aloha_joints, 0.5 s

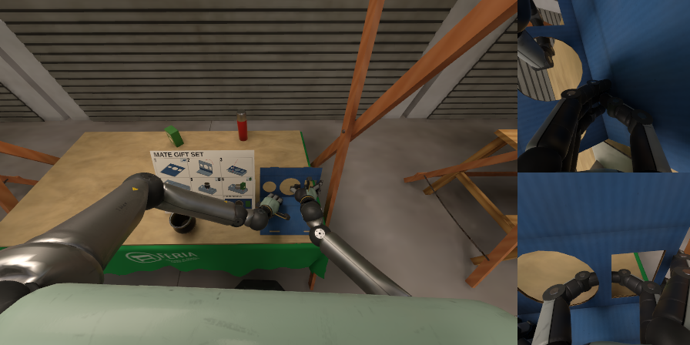R joints 2 26 -41 98 29 -37 113, 601 -189 57, 86 -3 -51, -1 -100 4, 0, tips 0 -6 129, 23 93 136, 0 5 130, -23 89 139. L joints 60 17 -119 92 9 -52 91, 529 -67 19, 67 -35 -65, -58 30 -76, 0, tips 0 2 142, 23 2 146, 0 -9 149, -23 -3 147. Torso joints 803. Base. Head 2 52. Camera 126 3 759, 61 2 -79, 3 -100 0
[1.041, 0.305, -2.076, 1.604, 0.157, -0.901, 1.593, 0.00, 0.000, 0.002, 0.142, 0.023, 0.002, 0.146, 0.000, -0.009, 0.149, -0.023, -0.003, 0.147, 0.041, 0.452, -0.713, 1.709, 0.514, -0.645, 1.974, 0.00, 0.000, -0.006, 0.129, 0.023, 0.093, 0.136, 0.000, 0.005, 0.130, -0.023, 0.089, 0.139, 0.803, 0.000, 0.000, 0.000, 0.033, 0.908]

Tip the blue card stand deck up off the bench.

[1.030, 0.280, -2.137, 1.555, 0.259, -0.884, 1.571, 0.00, 0.000, 0.003, 0.143, 0.023, 0.002, 0.146, 0.000, 0.002, 0.145, -0.023, 0.002, 0.145, 0.063, 0.443, -0.676, 1.710, 0.407, -0.744, 2.012, 0.26, 0.000, -0.028, 0.130, 0.023, 0.100, 0.131, 0.000, 0.027, 0.130, -0.023, 0.100, 0.132, 0.802, 0.000, 0.000, 0.000, 0.033, 0.908]
